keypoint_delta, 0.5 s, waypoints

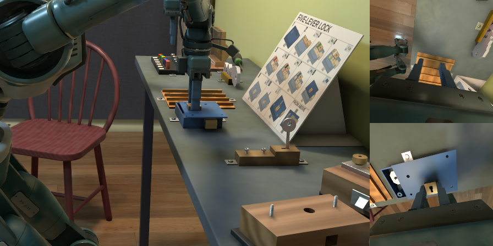R 43 381 1427, 0 100 -1, 16 -1 -99, 27. L 7 290 1779, 0 100 1, 99 0 16, 41. Base. Camera 438, 2 29 96, 100 -5 0

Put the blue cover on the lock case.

R494501530505500473497500526 L500500500500500500500500500 B501500500
